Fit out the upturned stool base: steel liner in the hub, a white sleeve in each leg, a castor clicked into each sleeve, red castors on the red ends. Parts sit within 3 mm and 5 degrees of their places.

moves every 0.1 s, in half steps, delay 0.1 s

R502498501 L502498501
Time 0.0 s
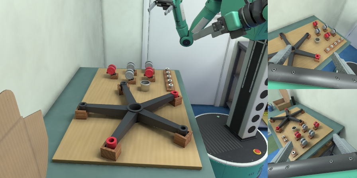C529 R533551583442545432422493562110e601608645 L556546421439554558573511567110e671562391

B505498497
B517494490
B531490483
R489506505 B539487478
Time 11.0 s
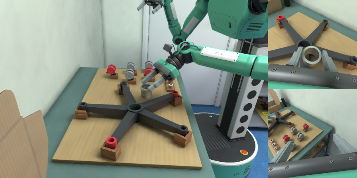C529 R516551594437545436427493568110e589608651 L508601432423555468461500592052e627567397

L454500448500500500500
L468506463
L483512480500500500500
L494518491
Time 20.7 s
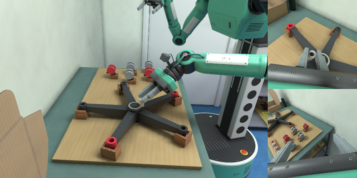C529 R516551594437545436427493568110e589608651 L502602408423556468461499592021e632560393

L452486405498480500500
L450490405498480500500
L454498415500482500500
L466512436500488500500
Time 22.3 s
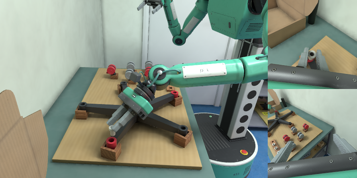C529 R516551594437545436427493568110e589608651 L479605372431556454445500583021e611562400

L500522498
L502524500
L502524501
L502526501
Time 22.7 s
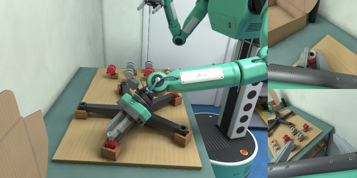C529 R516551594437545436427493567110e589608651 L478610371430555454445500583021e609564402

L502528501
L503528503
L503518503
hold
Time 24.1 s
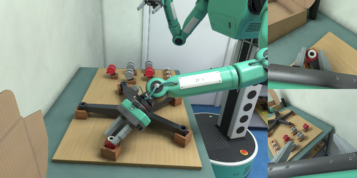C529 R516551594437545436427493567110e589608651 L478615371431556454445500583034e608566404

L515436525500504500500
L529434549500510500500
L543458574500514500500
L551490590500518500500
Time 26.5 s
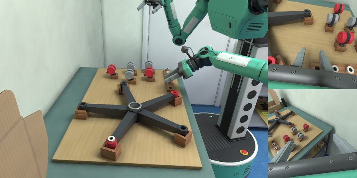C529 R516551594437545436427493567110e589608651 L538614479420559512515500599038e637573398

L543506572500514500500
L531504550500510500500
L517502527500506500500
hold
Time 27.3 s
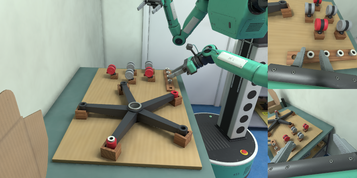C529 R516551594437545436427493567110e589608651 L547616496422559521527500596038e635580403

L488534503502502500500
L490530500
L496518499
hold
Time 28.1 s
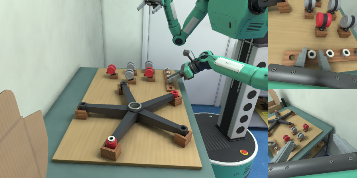C529 R516551594437545436427493568110e589608651 L545624496423559523527499596022e635583404

hold
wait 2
L500476500
L499450496500498500500
L500424482500494500500
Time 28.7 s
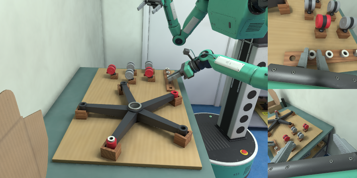C529 R516551594437545436427493567110e589608651 L544620496423559522527499596021e635582404

L499414461498488500500
L497432429500478500500
L493458399500470500500
L494480384500464500500
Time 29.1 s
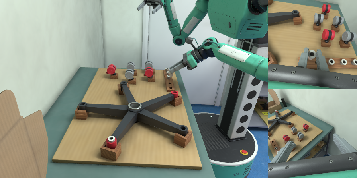C529 R516551594437545436426493567110e589608651 L543606485421560513516499599021e634574399

L492488378500462500500
L493490380498462500500
L493488380498464500500
L495490382500464500500
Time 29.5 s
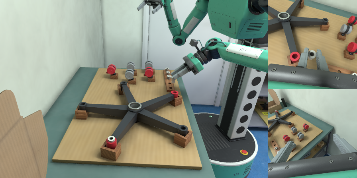C529 R516551594437545436427493567110e589608651 L542603459420560492489499599021e643564393

L497490379500462500500
L497490381500462500500
L495490382498464500500
L498490383498464500500
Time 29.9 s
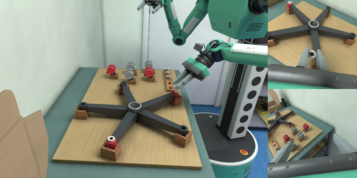C529 R516551594437545436427493567110e589608651 L540601434425560471463499593021e650555389

L498490383500464500500
L498492385500464500500
L498498391498466500500
L499512420498478500500
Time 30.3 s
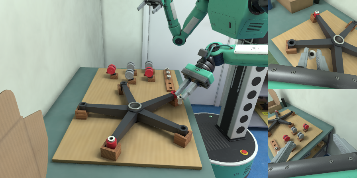C529 R516551594437545436427493567110e589608651 L539600409435560452440499580021e653549388

L501524452500488500500
L503518481
L503506495
hold
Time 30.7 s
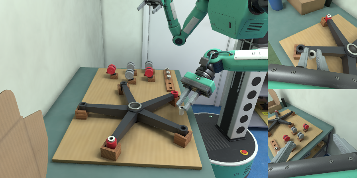C529 R516551594437545436427493567110e589608651 L539604399440560447434499575021e653549388

hold
hold
hold
L501498504
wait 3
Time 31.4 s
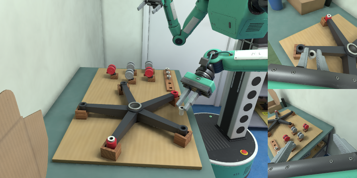C529 R516551594437545436427493567110e589608651 L539604399440560447434499575021e653550388

L501496479
L500496457
L501500444
L501506446498500500500
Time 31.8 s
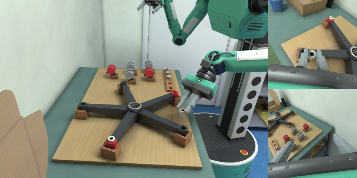C529 R516551594437545436427493567110e589608651 L539604395440560447434499575021e655548387

L502512460
L502520483
L501524498
L500524502
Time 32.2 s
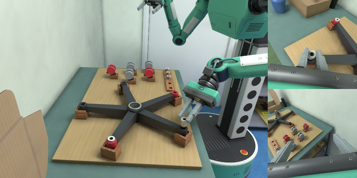C529 R516551594437545436427493567110e589608651 L539607386440559447434500575021e656546387

L502522501
L502524501
L502528501
L502530501
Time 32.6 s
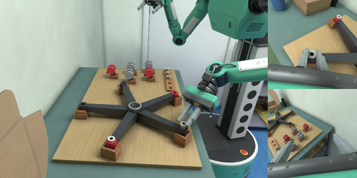C529 R516551594437545436427493567110e589608651 L539612386439559446434500575022e655549388

L500520502502500500500
L500510502
hold
hold
L502504501
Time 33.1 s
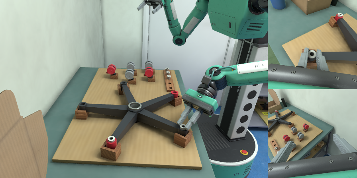C529 R516551594437545436427493567110e589608651 L539615386439558446434499575021e655550388

L502502501502500500512
L502500501
L502500501
hold
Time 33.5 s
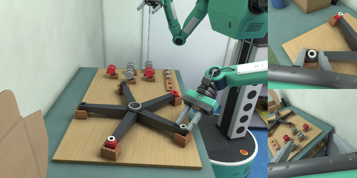C529 R516551594437545436427493568110e589608651 L539615386439559447434499575033e655550388

L500492502
L501474504
L502454508500502500504
L503438530500508500500
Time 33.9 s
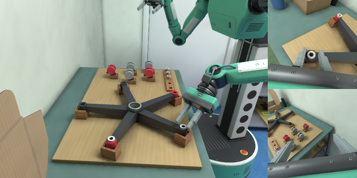C529 R516551594437545436427493568110e589608651 L539612387439559447434499575033e655549388

L504434559500516500500
L505460587500522500500
L506492606500528502500
L508512615499530502500
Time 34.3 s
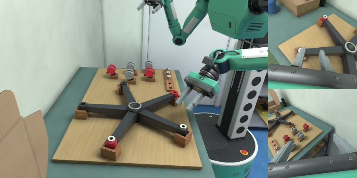C529 R516551594437545436427493568110e589608651 L539602401433559455444499583037e657544387

L508514615499530502500
L508514615500530502500
L508514615500532502500
L510516617500532502500
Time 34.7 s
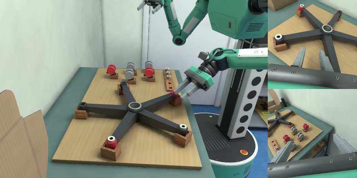C529 R516551594437545436427493567110e589608651 L541605425424558471463499593037e656549388

L510514617500530502500
L510514615500530500500
L508514615498532500500
L510514615500532502500
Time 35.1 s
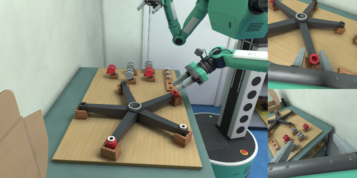C529 R516551594437545436427493568110e589608651 L543609449419557488485499599037e652558390

L512514614500530502500
L512514614500530502500
L512516616500530502500e459550527
L512514614500530502500e457548527
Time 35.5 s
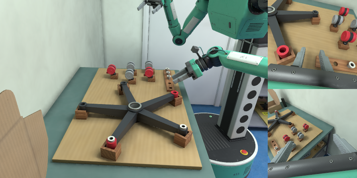C529 R516551594437545436427493568110e589608651 L545612474417556507508499600037e646569395

L512514614500532502500e456548531
L511512613500530502500e457550535
L514512606500528500500e458546537
L511510584500524500500
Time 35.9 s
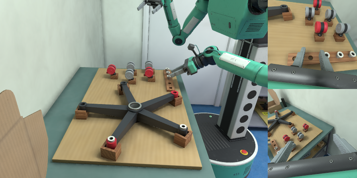C529 R516551594437545436427493568110e588608651 L547615498420555524529500596037e637580402

L509508560500518500500
L506504532
hold
hold
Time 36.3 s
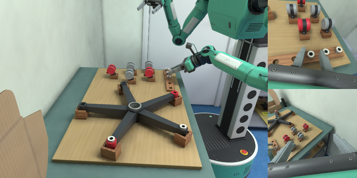C529 R516551594437545436427493568110e588608651 L548617508423555532539500592037e632586407

L502498500
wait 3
L501500498
hold
hold
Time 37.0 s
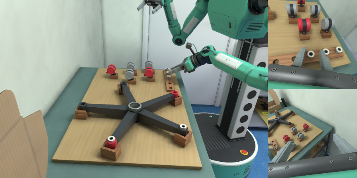C529 R516551594437545436427493568110e588608651 L548617508423555532539500592037e632585407

hold
L497512503
L491524506499500502500
L489530507
L489526505
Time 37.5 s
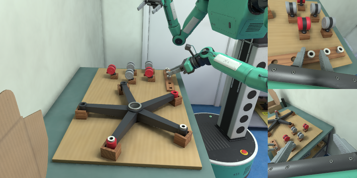C529 R516551594437545436427493568110e588608651 L547620509423555532539500592037e632587408

L493514504
L499504502
L502500500
L501500498500500500463
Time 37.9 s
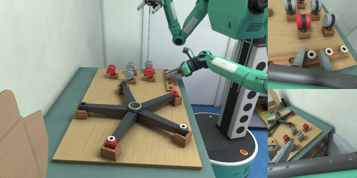C529 R516551594437545436427493568110e588608651 L545623510423555532539501592037e631589410

L502498500
L502498500
hold
hold
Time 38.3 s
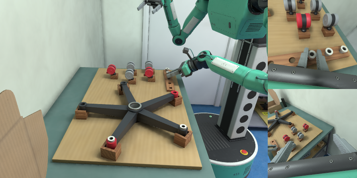C529 R516551594437545436427493568110e588608651 L545623509423555532539501592022e631588410

hold
L502476500
L494456493
L468452471500494500500
L442462448500486500500
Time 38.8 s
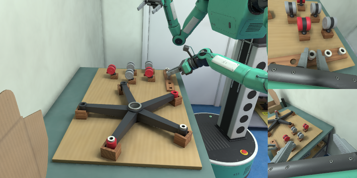C529 R516551594437545436427493568110e588608651 L545619509423555532539501592022e630587408

L426470434500482500500
L421478429500482500500
L420480425500482502500
L420482427500480502500
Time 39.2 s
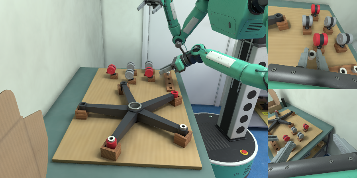C529 R516551594437545436427493568110e588608651 L530613496420555523528500596022e625580405

L420482425500480500500
L420482427498482500500
L418480426498482500500
L420480427500480500500
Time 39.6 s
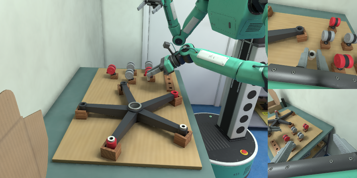C529 R516551594437545436427493568110e588608651 L513609480417555512515500599022e620576404

L423480429500480500500
L420480427499480502500
L420480427499482502500e465496515
L420480427500482500500
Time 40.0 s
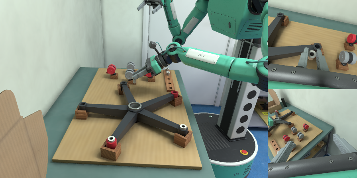C529 R516551594437545436427493568110e588608651 L495605465416554500501501600022e613573405

L422482427500480500500
L422480427500480500500
L422480425498480500500
L422480427498482500500
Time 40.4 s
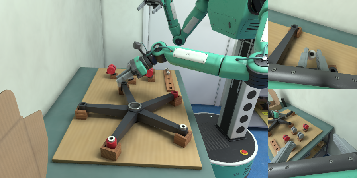C529 R516551594437545436427493568110e589608651 L478602449417555489487500599022e604571409

L423486430500482502500
L428492433500484502500
L449510451498488500500
L470522470498494500500
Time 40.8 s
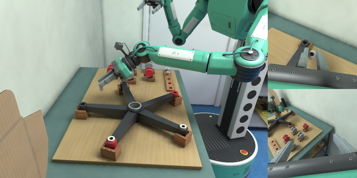C529 R516551594437545436427493568110e589608651 L461599434419554478474500597022e593568414

L489518488
hold
hold
hold
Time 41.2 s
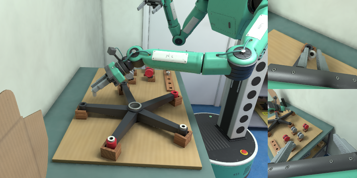C529 R516551594437545436427493568110e589608651 L456603430419554476472501596022e590568417

L485500491
L467500482
L454500474
L452502473
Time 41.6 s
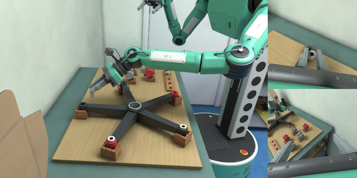C529 R516551594437545436427493568110e589608651 L454603429419554476472501596022e588567419

L466508480502498500500
L483514490
L497520497500500500500
L500522500
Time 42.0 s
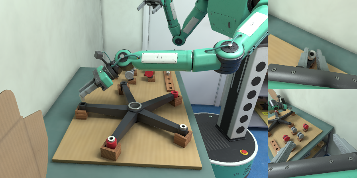C529 R516551594437545436427493568110e589608651 L445605424420555476471500596022e581566424

L502522500
L502522500
L502522500
L502524501
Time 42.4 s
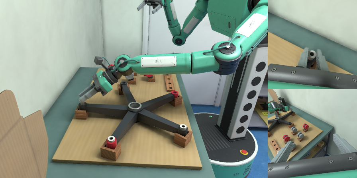C529 R516551594437545436427493568110e589608651 L445610424420555476471500596022e581567426

L502528501
L502530501
hold
L504512501
